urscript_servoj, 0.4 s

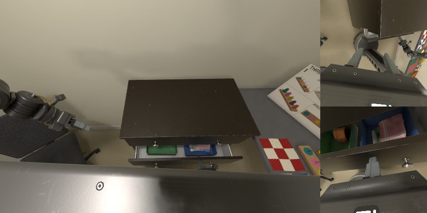R joints 8 33 -112 68 59 -23 -109, 262 -266 137, 72 18 -67, 16 -98 -9, 0. L joints 91 84 -109 129 -56 9 -58, 328 362 532, 1 -48 -88, -20 -86 47, 60. Torso joints 934. Base. Camera 119 3 1054, 54 2 -84, 4 -100 0
servoj([0.1382, 0.5682, -1.9474, 1.1788, 1.0223, -0.4071, -1.9047]) # right
rq_move(255) # right
servoj([1.5920, 1.4579, -1.9043, 2.2520, -0.9726, 0.1647, -1.0045]) # left
rq_move(116) # left
set_torso([0.934])
set_base([0.000, 0.000, 0.0000])

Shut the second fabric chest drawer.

servoj([0.1384, 0.5012, -1.9056, 1.0498, 1.0644, -0.3795, -1.8983]) # right
servoj([1.5909, 1.4557, -1.9050, 2.2475, -0.9714, 0.1662, -1.0065]) # left
set_base([0.000, 0.000, -0.0006])
